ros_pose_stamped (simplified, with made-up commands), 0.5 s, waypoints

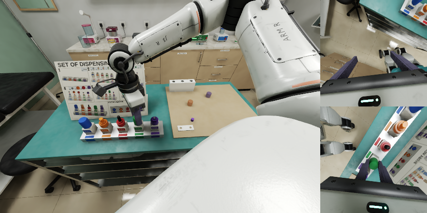R 424 -133 108, 0 0 -100, 100 -10 0, 34. L 330 310 250, 0 0 -100, 0 -100 0, 128. Base. Head -36 46. Camera 135 -47 480, 56 -41 -72, -59 -81 0
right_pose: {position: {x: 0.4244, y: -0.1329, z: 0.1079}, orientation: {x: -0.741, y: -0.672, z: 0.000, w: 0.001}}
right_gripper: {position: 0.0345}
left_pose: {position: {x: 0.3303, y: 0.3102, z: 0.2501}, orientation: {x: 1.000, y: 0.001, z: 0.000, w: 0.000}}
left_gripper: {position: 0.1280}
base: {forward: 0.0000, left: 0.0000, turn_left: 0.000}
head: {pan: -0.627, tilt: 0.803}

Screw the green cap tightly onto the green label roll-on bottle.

right_gripper: {position: 0.0511}
left_pose: {position: {x: 0.3301, y: 0.3099, z: 0.2502}, orientation: {x: 1.000, y: 0.001, z: 0.000, w: 0.000}}
base: {forward: -0.0002, left: 0.0000, turn_left: 0.000}
